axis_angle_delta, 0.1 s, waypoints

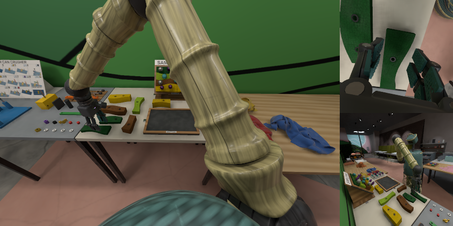R 714 107 63, 0 0 -100, -80 59 0, 57. Base. Head -28 41. Camera 125 -40 535, 67 -35 -66, -47 -88 0

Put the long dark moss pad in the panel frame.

position: 3.0 3.8 0.0; rotation: -0.07 0.17 -0.98 0.1; gripper: 5.3
base: 0.0 0.0 0.0
head: 0.9 -0.2
